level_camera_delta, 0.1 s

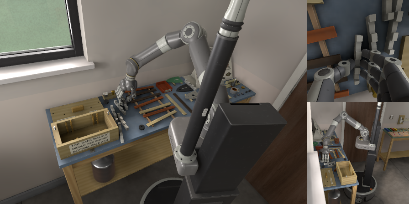R -107 838 1014, -19 98 -7, -91 -20 -35, 11, tips 0 -19 176, 30 16 178, 0 15 179, -30 16 178. Base. Camera 866, 7 63 77, 99 -11 0

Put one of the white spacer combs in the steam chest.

R499504499500500501489t500512495i500494497m500496497r500494497 B500500500
